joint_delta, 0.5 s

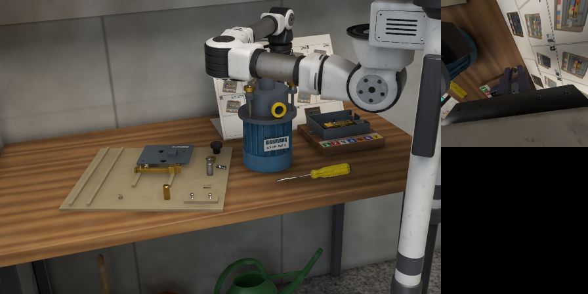R joints -4 92 86 98 88 93 55, 611 -373 144, 1 0 -100, 51 -86 1, 14. Torso joints 667. Base. Camera 10 1050 663, 46 -79 -41, -88 -48 -5

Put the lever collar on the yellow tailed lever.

R564470525663526477291486 T501
